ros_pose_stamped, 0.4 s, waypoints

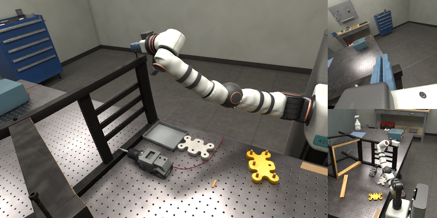R 259 -704 375, -27 -94 -21, -96 27 1, 3. Camera 876 -181 627, -68 -47 -56, -51 86 -10
pose: {position: {x: 0.2595, y: -0.7038, z: 0.3748}, orientation: {x: 0.472, y: -0.620, z: 0.374, w: 0.503}}
gripper: {position: 0.0028}

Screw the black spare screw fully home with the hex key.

pose: {position: {x: 0.2588, y: -0.7035, z: 0.3717}, orientation: {x: 0.540, y: -0.562, z: 0.447, w: 0.440}}
gripper: {position: 0.0000}
